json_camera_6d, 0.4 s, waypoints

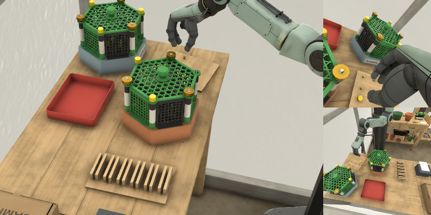R 66 -206 1542, -5 75 66, -73 -48 49, 26, tips 19 33 149, 31 79 150, 8 79 149, -13 48 80. Camera 1038, 3 -75 -67
{"arm": {"position": [0.066, -0.206, 1.542], "rotation": [-0.681, 0.462, -0.568, -0.730, -0.479, 0.487], "gripper": 0.026, "thumb": [0.019, 0.033, 0.149], "index": [0.031, 0.079, 0.150], "middle": [0.008, 0.079, 0.149], "ring": [-0.013, 0.048, 0.080]}}

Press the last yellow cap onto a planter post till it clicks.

{"arm": {"position": [0.069, -0.141, 1.629], "rotation": [-0.638, 0.498, -0.587, -0.770, -0.444, 0.459], "gripper": 0.027, "thumb": [0.020, 0.033, 0.149], "index": [0.031, 0.079, 0.150], "middle": [0.008, 0.079, 0.149], "ring": [-0.013, 0.049, 0.079]}}
